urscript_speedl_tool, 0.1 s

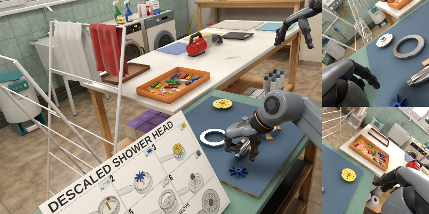R 445 319 1000, 0 100 0, -65 0 76, 96, tips 17 -13 122, 29 106 123, 6 107 125, -18 107 121. L 171 533 672, -2 100 2, 82 2 -57, 34, tips 17 -11 124, 27 -80 125, 6 -44 75, -13 -40 67. Base. Camera 633, -6 46 89, 99 13 0

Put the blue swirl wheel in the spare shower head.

speedl(in_tool([0.000, 0.000, 0.000, 0.00, 0.00, 0.00]), a=5) # right
rq_move(0) # right
set_thumb([0.000, 0.000, 0.000]) # right
set_index([0.000, 0.000, 0.000]) # right
set_middle([0.000, 0.000, 0.000]) # right
set_ring([0.000, 0.000, 0.000]) # right
speedl(in_tool([-0.005, 0.000, 0.115, 0.03, -0.01, -0.02]), a=5) # left
rq_move(163) # left
set_thumb([0.000, 0.000, 0.000]) # left
set_index([0.000, 0.000, 0.000]) # left
set_middle([0.000, 0.000, 0.000]) # left
set_ring([0.000, 0.000, 0.000]) # left
set_base([0.000, 0.000, 0.00])
